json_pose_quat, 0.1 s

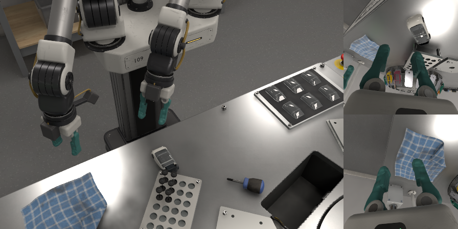R 395 -409 138, 3 -9 -100, 83 55 -3, 39. L 409 -192 133, 21 -33 -92, 74 67 -7, 37. Camera 944 -434 788, -58 33 -74, 49 87 0
{"right": {"position": [0.395, -0.409, 0.138], "rotation": [0.032, 0.471, 0.881, -0.032], "gripper": 0.039}, "left": {"position": [0.409, -0.192, 0.133], "rotation": [0.163, 0.394, 0.898, -0.111], "gripper": 0.037}}

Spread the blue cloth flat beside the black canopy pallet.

{"right": {"position": [0.405, -0.438, 0.132], "rotation": [0.042, 0.539, 0.841, -0.035], "gripper": 0.037}, "left": {"position": [0.413, -0.243, 0.128], "rotation": [0.193, 0.453, 0.861, -0.129], "gripper": 0.035}}
